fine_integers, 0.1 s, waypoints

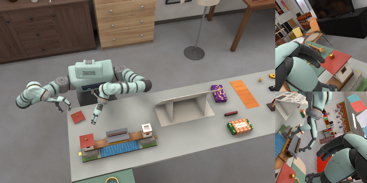R 548 -180 340, 43 24 -87, 17 92 34, 38, tips 13 14 105, 18 64 105, 4 65 105. L 586 -33 238, 9 -37 -92, -92 32 -21, 47, tips 12 -10 104, 18 -69 105, 3 -70 106. Base. Camera 1390 34 1445, -61 16 -78, 25 97 0
54803,-17962,34033,3456,26700,4240,3802,1264,1387,10487,1780,6405,10491,376,6492,10496,58622,-3274,23765,16652,-24360,5426,4729,1238,-961,10417,1809,-6932,10490,317,-6967,10559,0,0,0

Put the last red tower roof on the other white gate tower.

51939,-18490,36912,3954,26318,4658,3749,1273,1336,10393,1826,6417,10490,378,6467,10571,54766,-7236,21448,13839,-25692,4355,4773,1242,-951,10417,1805,-6938,10487,313,-7027,10550,16,-56,0
